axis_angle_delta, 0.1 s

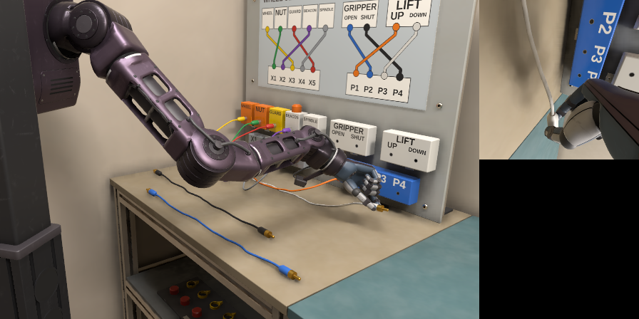R 248 -697 61, -48 -65 -59, 85 -51 -13, 4, tips 14 27 104, 13 48 105, 6 38 53, -8 35 47, -18 35 43. Base. Camera -652 -627 408, 93 25 -28, 26 -97 1

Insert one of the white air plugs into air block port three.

position: 2.1 1.6 2.5; rotation: 0.16 0.67 0.72 16.0; gripper: 0.0; thumb: 0.2 1.5 -0.5; index: 0.3 -1.5 -0.6; middle: 0.0 0.0 0.0; ring: 0.0 0.0 0.0; little: 0.0 0.0 0.0
base: 0.0 0.0 0.0
